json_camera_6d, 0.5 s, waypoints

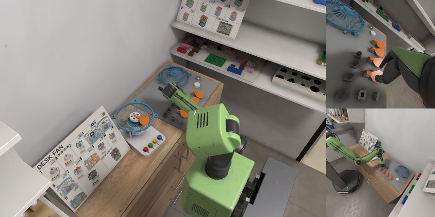R 111 -13 1570, 4 71 71, 74 -49 45, 15, tips 15 26 124, 15 68 125, 6 43 74, -10 40 66. Base. Camera 2041, 1 -67 -74
{"arm": {"position": [0.111, -0.013, 1.570], "rotation": [-0.666, -0.509, 0.545, 0.745, -0.493, 0.450], "gripper": 0.015, "thumb": [0.015, 0.026, 0.124], "index": [0.015, 0.068, 0.125], "middle": [0.006, 0.043, 0.074], "ring": [-0.010, 0.040, 0.066]}, "base": [0.000, 0.000, 0.000]}

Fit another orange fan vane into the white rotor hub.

{"arm": {"position": [0.101, -0.006, 1.588], "rotation": [-0.777, -0.422, 0.467, 0.628, -0.576, 0.524], "gripper": 0.006, "thumb": [0.015, 0.034, 0.122], "index": [0.016, 0.059, 0.123], "middle": [0.006, 0.043, 0.073], "ring": [-0.010, 0.040, 0.065]}, "base": [0.000, 0.000, 0.000]}
